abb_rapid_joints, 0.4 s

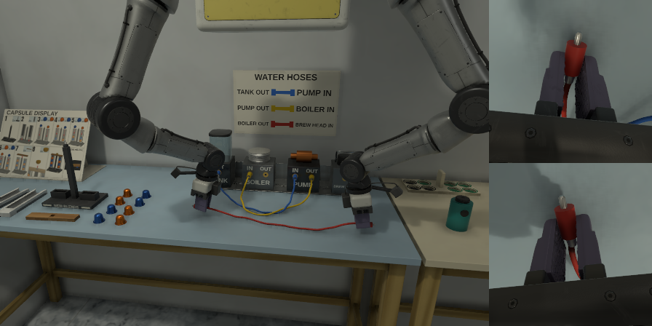R joints -17 37 -52 96 2 -67 150, 120 -264 40, 0 -19 -98, -100 3 0, 14. L joints -19 25 -38 93 -3 -70 123, 174 228 40, 3 19 -98, 98 -19 0, 14. Torso joints 661. Base. Camera -822 -46 549, 93 13 -34, 13 -99 -1
T_ROB_R: MoveAbsJ [-16.5,36.8,-51.7,96.1,2.4,-66.5,149.9], vmax, fine, tool0;
T_ROB_R: g_MoveTo 14.5;
T_ROB_L: MoveAbsJ [-18.5,24.6,-37.8,93.4,-2.6,-69.6,123.4], vmax, fine, tool0;
T_ROB_L: g_MoveTo 14.5;
Set_torso [661.2];
Set_base [0.0,0.0,0.0];

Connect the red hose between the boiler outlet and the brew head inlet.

T_ROB_R: MoveAbsJ [-10.9,41.3,-56.7,100.0,4.5,-67.2,137.1], vmax, fine, tool0;
T_ROB_R: g_MoveTo 0.0;
T_ROB_L: MoveAbsJ [-14.1,25.8,-43.1,96.6,-2.1,-72.7,112.8], vmax, fine, tool0;
T_ROB_L: g_MoveTo 0.4;
